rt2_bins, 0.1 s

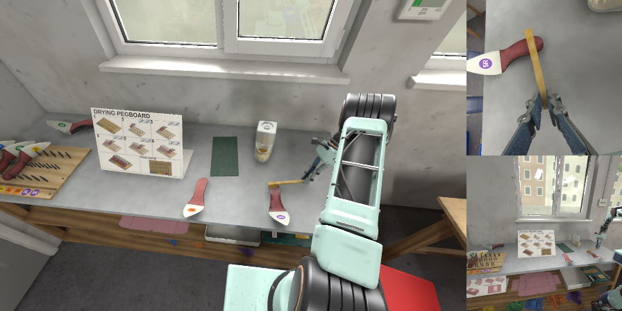R 513 -136 51, -29 40 -87, 96 13 -26, 13. Base. Head 6 49. Camera -2 143 764, 66 7 -75, 10 -99 0

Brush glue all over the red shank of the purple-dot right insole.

0 135 128 127 127 127 128 238 128 128 128 128 128
